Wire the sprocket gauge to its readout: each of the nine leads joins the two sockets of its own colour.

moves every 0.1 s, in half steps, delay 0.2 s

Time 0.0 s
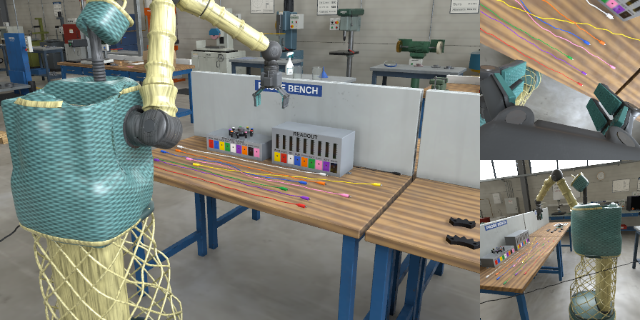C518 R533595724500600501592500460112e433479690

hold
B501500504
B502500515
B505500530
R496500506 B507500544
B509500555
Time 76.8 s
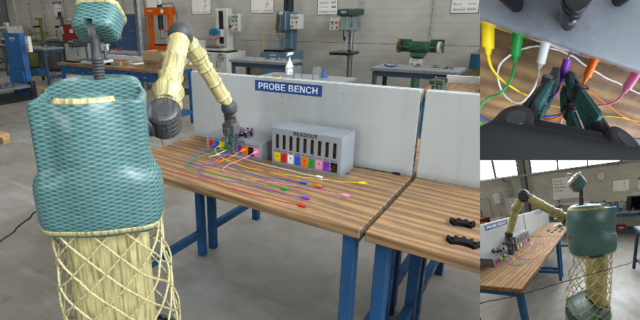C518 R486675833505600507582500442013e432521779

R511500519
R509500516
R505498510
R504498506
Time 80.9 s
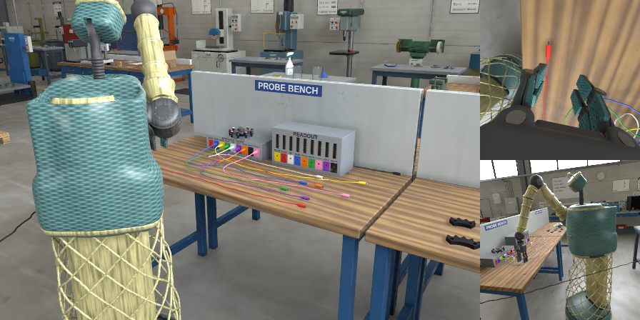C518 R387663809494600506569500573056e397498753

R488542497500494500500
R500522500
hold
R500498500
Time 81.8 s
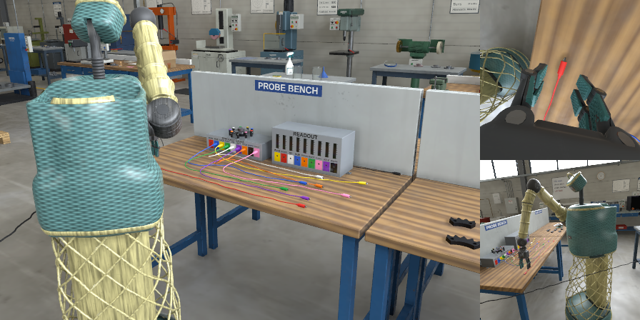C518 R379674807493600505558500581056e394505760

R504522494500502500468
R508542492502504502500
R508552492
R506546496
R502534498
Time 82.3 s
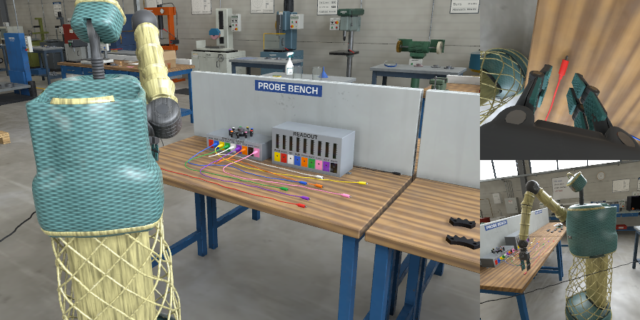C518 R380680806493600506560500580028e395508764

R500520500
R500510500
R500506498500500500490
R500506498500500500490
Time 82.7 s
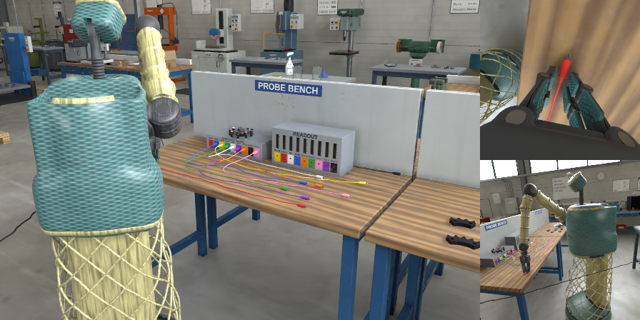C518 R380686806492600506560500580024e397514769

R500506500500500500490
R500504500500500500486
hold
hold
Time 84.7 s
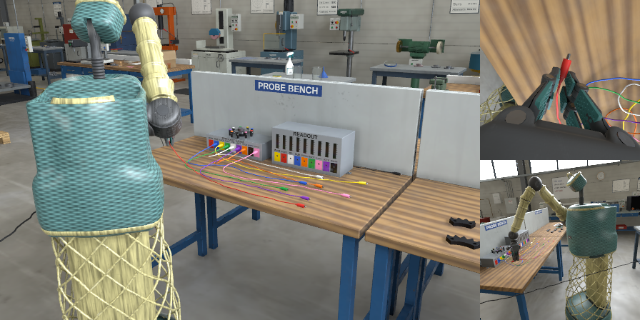C518 R403661825497600508596501527013e395501756

R563500551500538498500e491530526
R563500551502538500500e491532526
R561502551502538500500e494534530
R561502551500538498500e498536530
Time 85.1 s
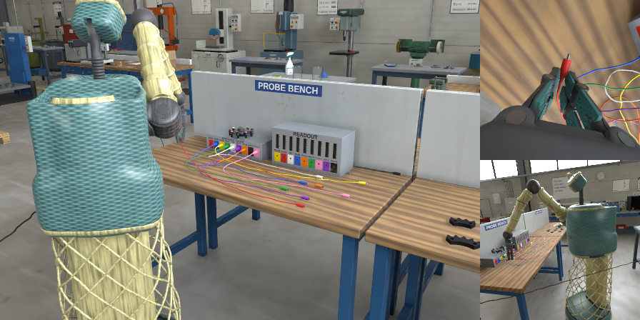C518 R417661836499600508600501498013e394507762

R562504549500538498500e500540532
R562508549500538498500
R560512549500538500500
R556522547500538500500
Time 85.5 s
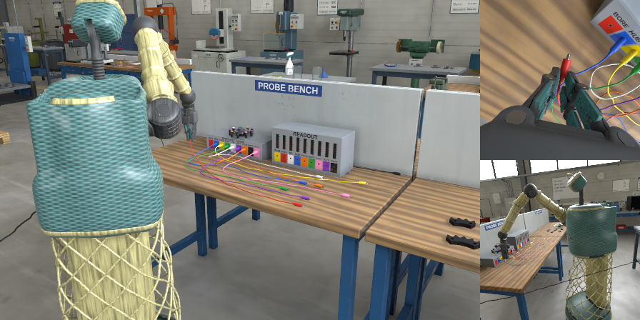C518 R430661847502600508595501470013e394515768

R550538541502534498500
R540552532502528498500
R523552517502516498500
R508542506502506500500
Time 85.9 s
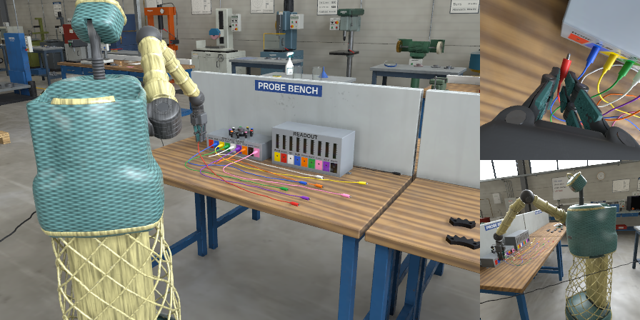C518 R440666856504600507586500448013e396526777

R500522500
R498506498500500500500
R498498498
hold
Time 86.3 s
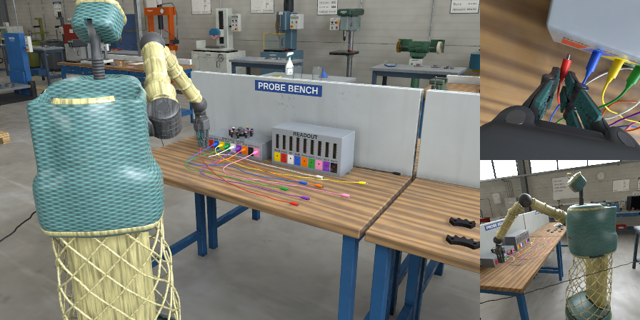C518 R444675859504600507581501442013e398533782

hold
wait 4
R504500506
R509500513
R511500515e498514508
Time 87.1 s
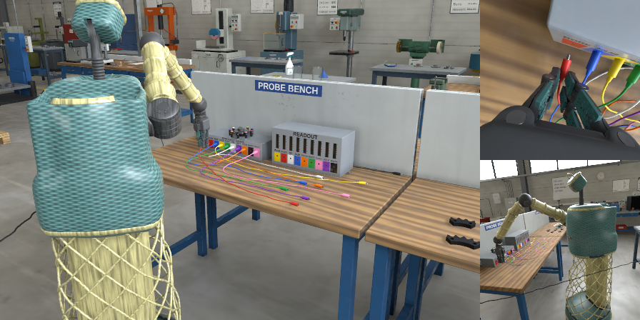C518 R444675859504600507581500442013e398533782

R509500513e496512506
R509498513500500498500e502510506
R511498515502500498500
R511500517
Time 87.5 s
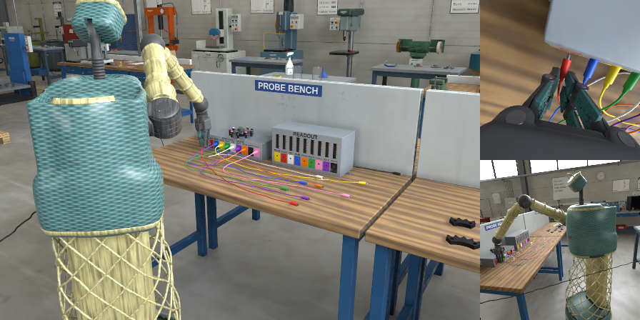C518 R446675862504600507582500442013e398535783

R511500517504500498500
R509498515
hold
R504498508502500498500
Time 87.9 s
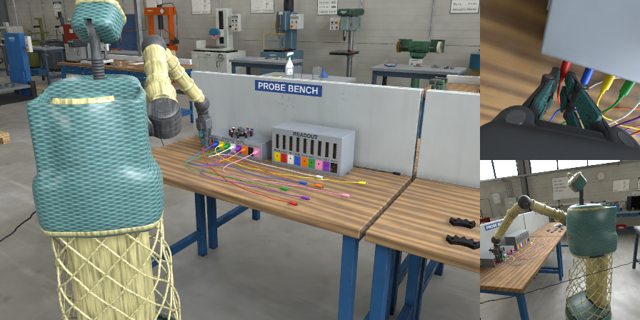C518 R447675864505600507581500442013e400536784

R502500504
hold
hold
R500498500500500500500
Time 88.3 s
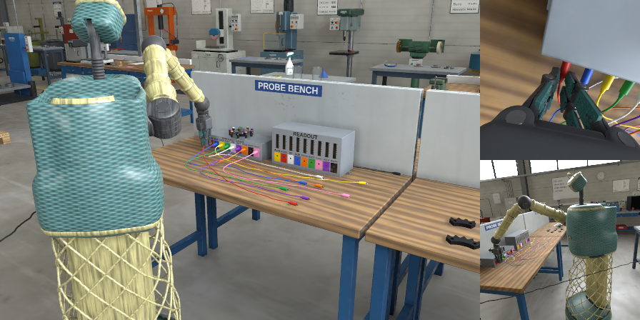C518 R447675864505600507581500442013e399536784

R498498498
hold
R496500498
hold
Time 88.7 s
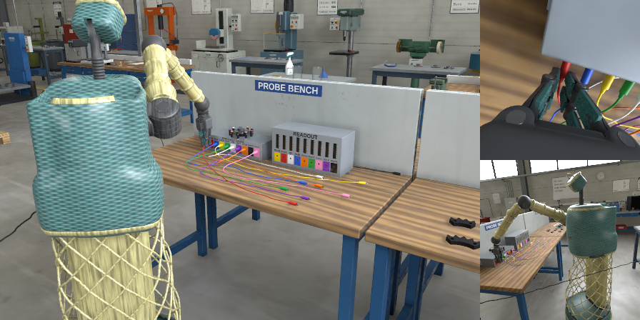C518 R447675864505600507581500442013e399536784

hold
R498498498500500500511
hold
hold
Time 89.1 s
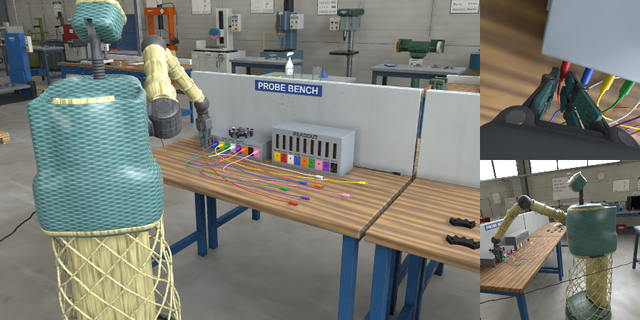C518 R447675864505600507581500442013e399536784

R498500498
R496490494
R491470487
R478452469500506500532
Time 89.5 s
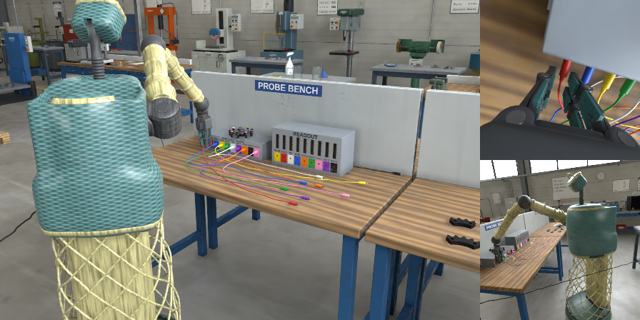C518 R447675863505600507581500442024e399536784

R457448442500518500500
R442450423500524500500
R438452417498528500500e461428438
R440454419498528500500e489420435
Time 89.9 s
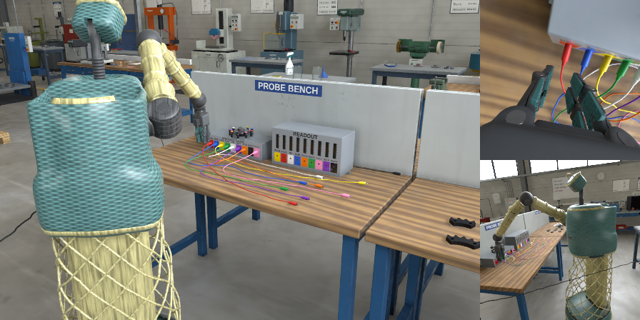C518 R442667857505600507578500437045e393528778

R446456421498526502500e501422436
R452464431498522502500e505434444
R463472450498518500500e508452458
R475484471498512500500e507472474
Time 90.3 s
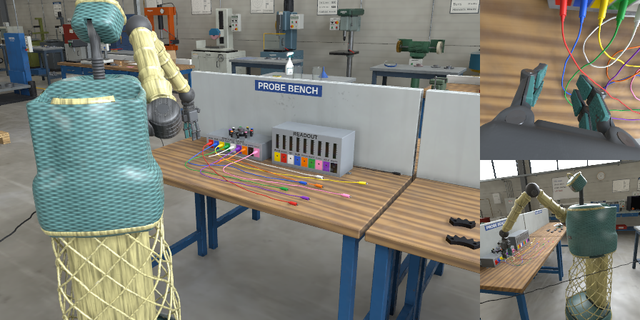C518 R430657839507600506564500423056e388512764

R491494489
hold
hold
hold
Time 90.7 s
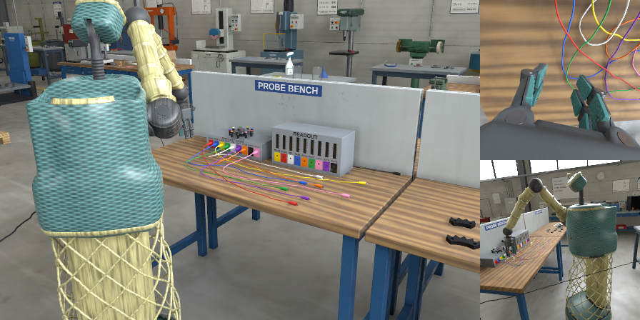C518 R424653832507600505557500417056e389505757

B500500498
B501500491
B502500479
R502500498 B504500467
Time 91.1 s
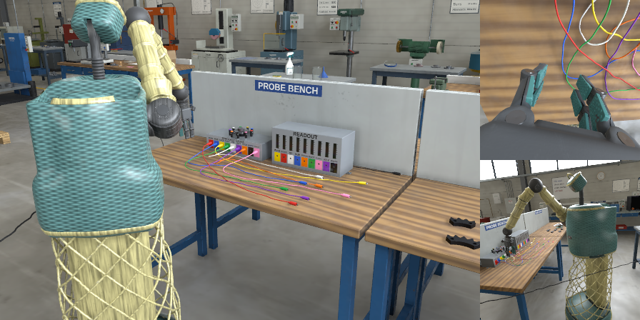C518 R425653832507600504556500417056e389505758

R504500498 B505500457
R504500498 B506500447
B507500439
B507500432
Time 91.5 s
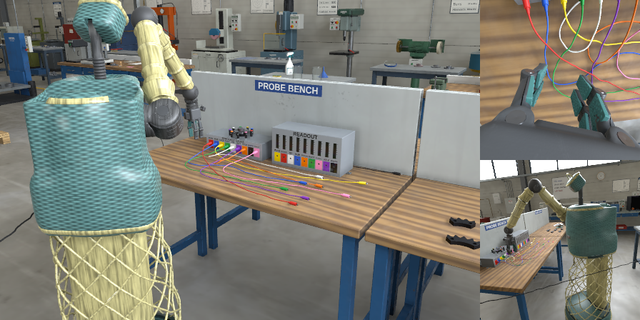C518 R441653828508600504549499413056e399505757

R502500500 B508499426
R502498498 B508499422
B509499421
B509499421
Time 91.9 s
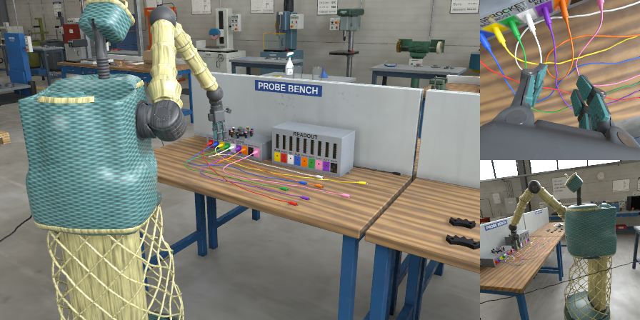C518 R471653817508600502533499406056e421505753

B508499422
B508499426
B508499432
B507499439
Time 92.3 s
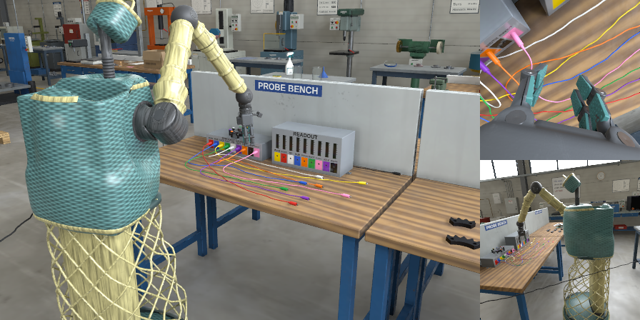C518 R512653789508600500507500400056e445505743

R498500502 B505499447
B504500456
B503500466
R498500502 B503500478
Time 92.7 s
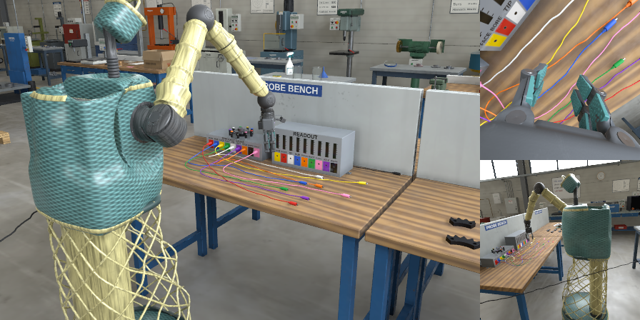C518 R536653764508600499489500401056e461505731

R498500504 B501500490
R496500506
hold
hold
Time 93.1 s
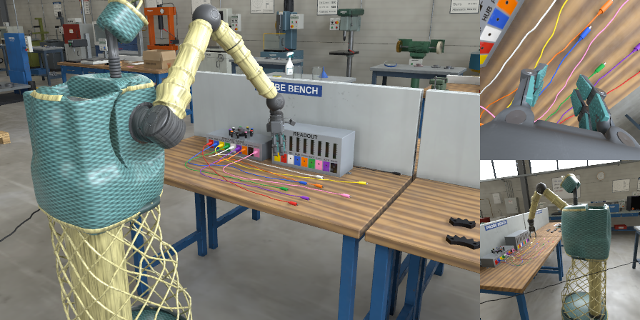C518 R544653753508600498482500402056e467505726

hold
R520510503500506500500
R542518504502512500500
R568524508504520498500
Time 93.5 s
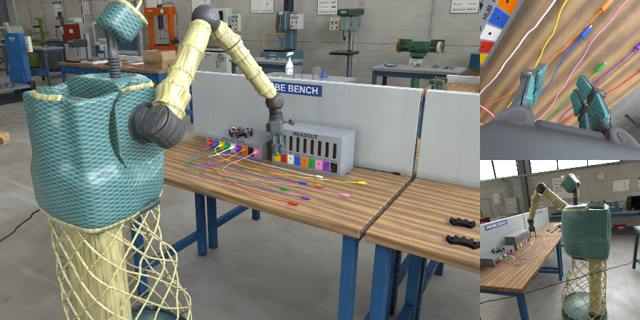C518 R543653753508600498482500402056e466505726

R588526509504524498500
R598522511504528498500
R602518511504528496500
R602520511504528496500
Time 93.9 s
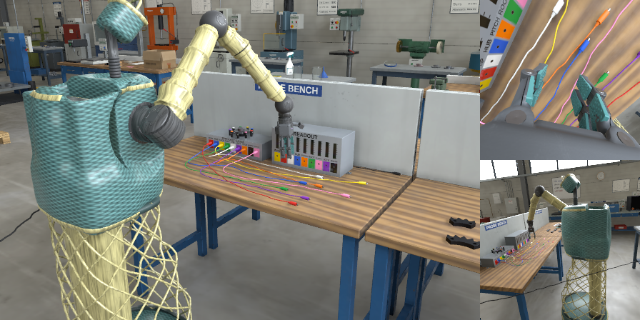C518 R557658755508600499469501405056e476512729

R598526509504528496500
R582542508504524494500
R560554507504520496500
R530550506
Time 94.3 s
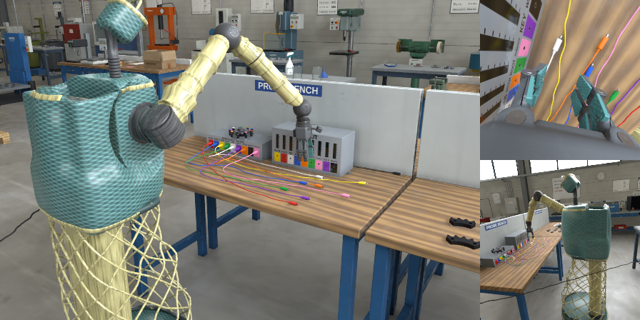C518 R578663758509600500450504414056e488525732

R510536501
R500518500
R498506500500500498500
R498500502
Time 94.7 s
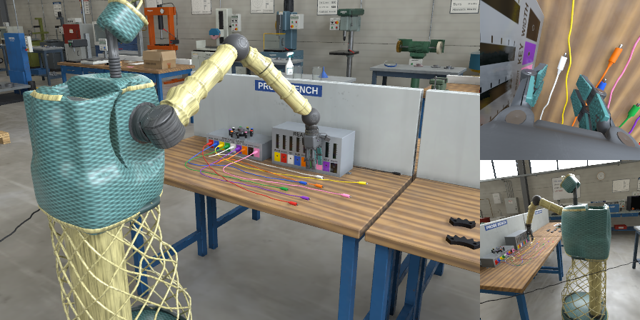C518 R587672759510600500442506419056e496534734

hold
hold
hold
hold
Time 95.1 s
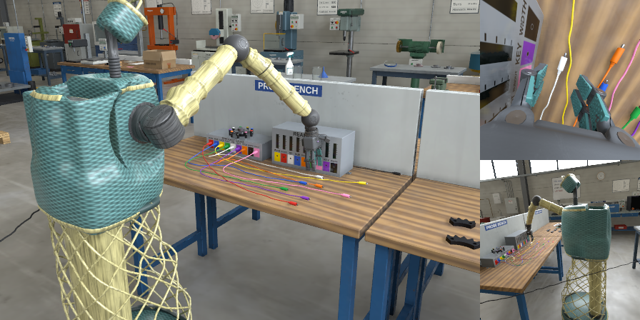C518 R587674759511599500442507419056e496535734

R498498498
hold
hold
hold
hold
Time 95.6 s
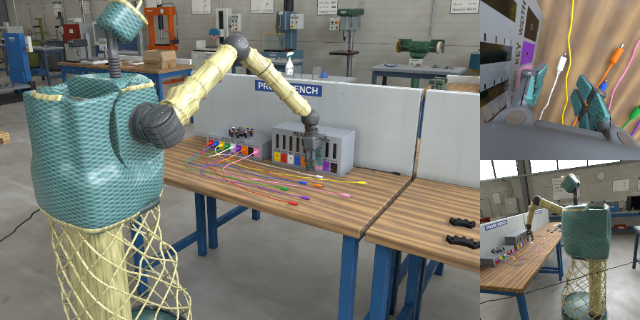C518 R587673758511599500442507419056e496535734

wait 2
R500510502498502504466
R502520506493504510500
R506534508489506515500
R508540508489508517500
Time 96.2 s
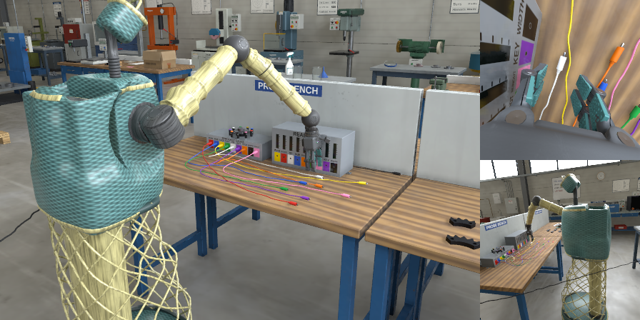C518 R586675759509600499441504419050e496536734

R504540504493506512500
R502534500
R498524500
R498514500
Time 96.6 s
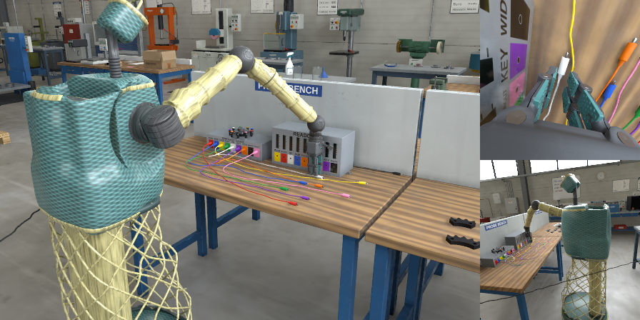C518 R588683760499600492438493422022e501547737

R498508500
Re496506506
R500504500
R500504500498500500478
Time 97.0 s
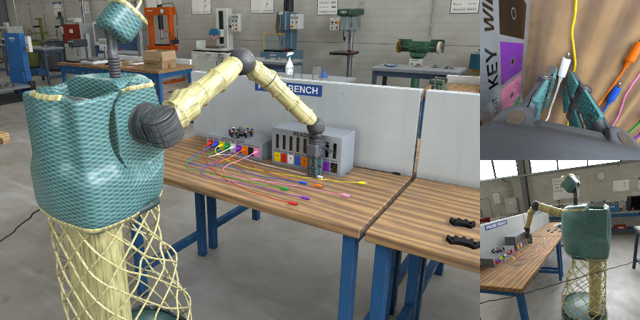C518 R588686760499600493438494422022e502549738

hold
hold
hold
hold
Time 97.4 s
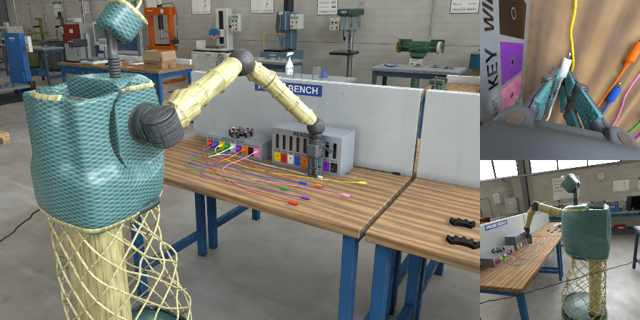C518 R588686760499600492438493422013e501550739

hold
R500480500500498500500
R498454500502496500500
R492424504502484500500
R486408507500472500500
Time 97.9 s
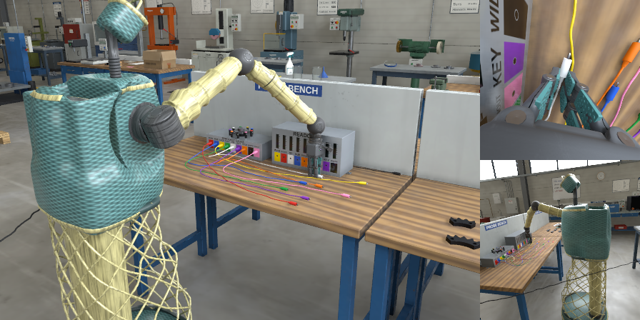C518 R588683760499600492439493421013e501549739

R483402511500466500500
R483404511500464500500
R485404511502462500500
R484404509502462500500
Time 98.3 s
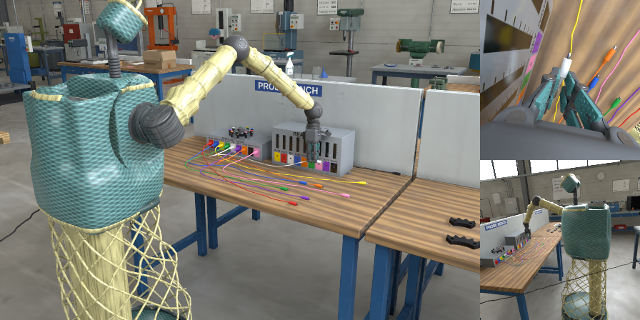C518 R585664762501600493456494410013e496536735

R481404511502464500500e467438474
R479408513500464500500
R477416515500462500500
R471424517500462502500
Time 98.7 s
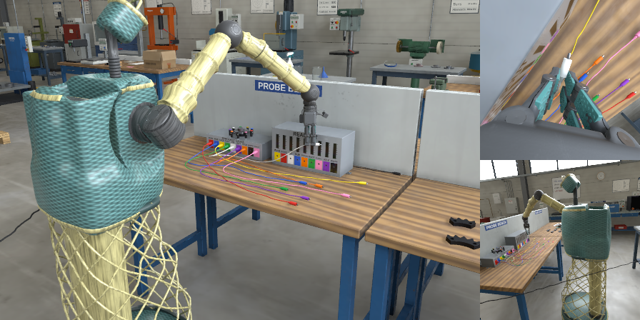C518 R581644764503600495482496402013e489521728

R461436522502464502500
R449450527502464500500
R436474533502462500500
R430498534500462502500
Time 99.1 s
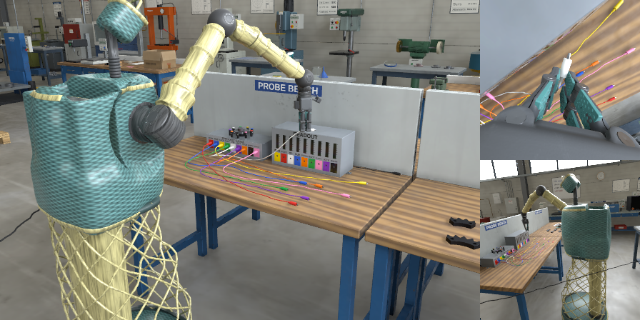C518 R576630767504600497507497400013e482509722

R438526533500464502500
R450546529502464502500
R463564524502462502500
R473574523502464502500
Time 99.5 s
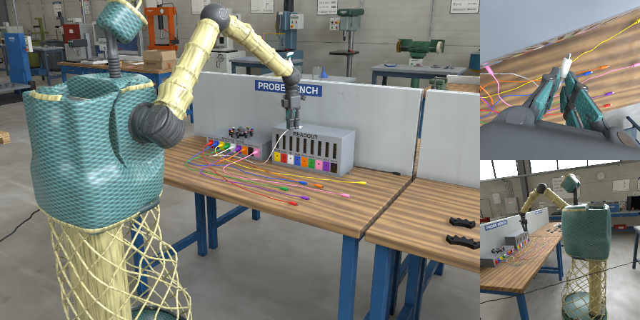C518 R560630775505600499537497407013e476504721

R479584519502464502500
R483590517502462500500
R487592515502462500500e543542514
R487592515502464502500e543548516
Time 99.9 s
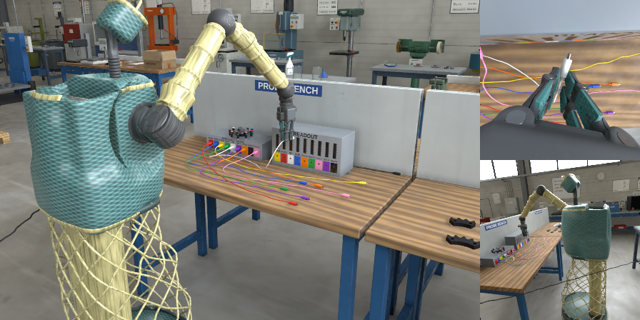C518 R555647779503600500561498421013e482509722

R489592515502470502500
R491588510502478500500
R496568506502488500500
R498542502
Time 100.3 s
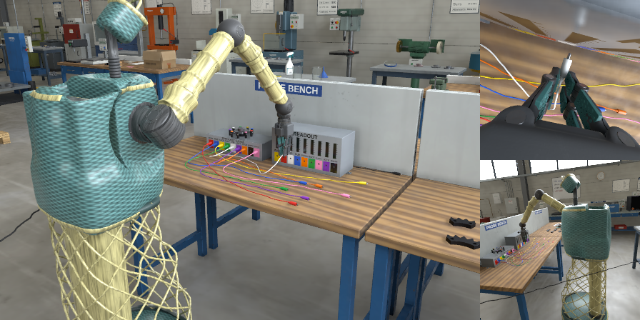C518 R553667782502600502579500438013e491519726

R500518500
hold
hold
hold
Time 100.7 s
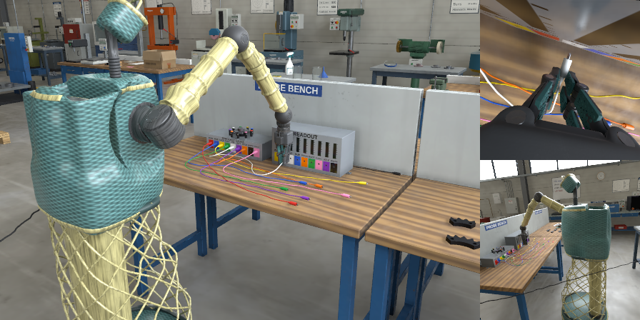C518 R552675783502600503581500441013e496526728

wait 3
R504500504500498500500
R508498508
R509498511500498500500
R509500511
R505500510
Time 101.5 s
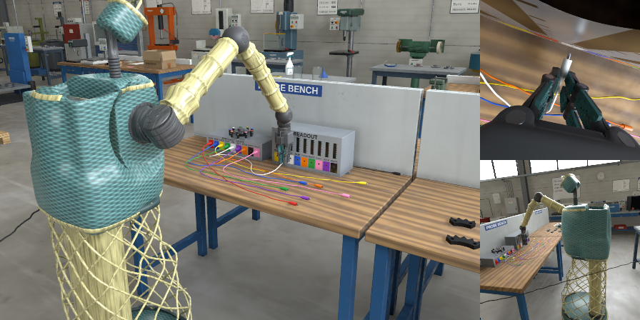C518 R553675783502600503581500442013e496526728

R504498508
R502498504
hold
hold
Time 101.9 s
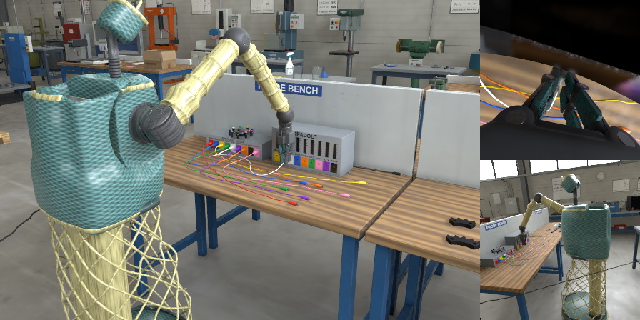C518 R555675786502600502582500442013e497528729

R504500506504500496500
R505500510508500492500
R509498515
R513498519504500496500
hold
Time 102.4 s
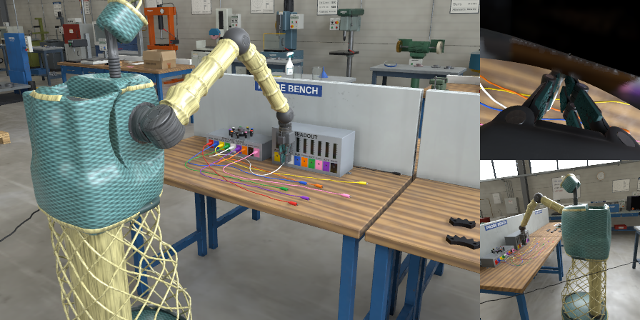C518 R555675786503600504582500442013e497527729

hold
R504496506
R500496502502500498500
hold
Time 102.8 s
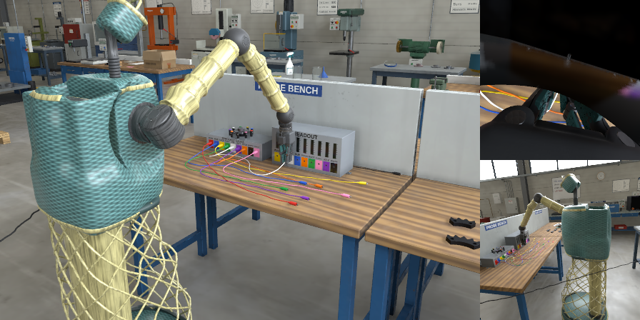C518 R556675787504600505581499442012e497528729

R500496502
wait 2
R498496500
R498496498502498500500
hold
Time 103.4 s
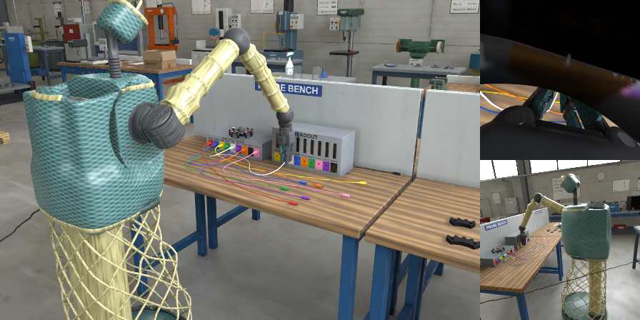C518 R556675787504600505581499442012e497528729

R496496498500500500500
hold
hold
R496498498500500500511
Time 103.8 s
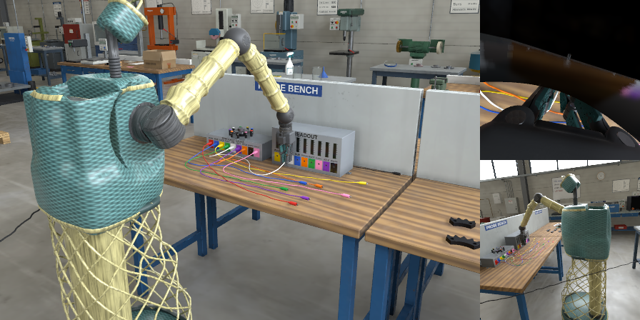C518 R556675787504600505582500442012e497528729

hold
hold
R500498500
R498488496
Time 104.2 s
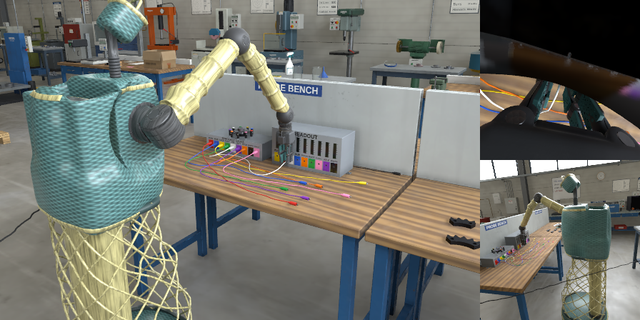C518 R555675787504600505581500442024e497528729

R495468488500504500500
R495456478500514500500
R500458470500526500500
R504468468500534500500
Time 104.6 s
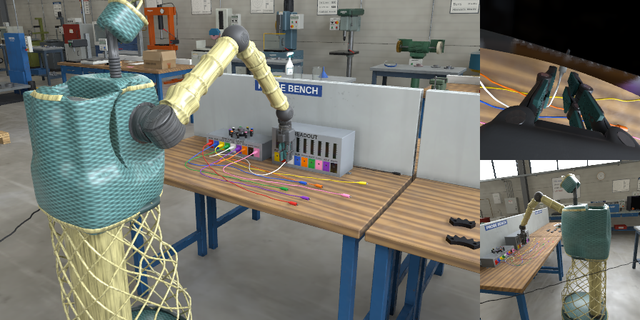C518 R555671785504600505580500440024e496525727

R506474466500538500500
R508478464500538498500
R508480464500538498500
R508484462500538500500
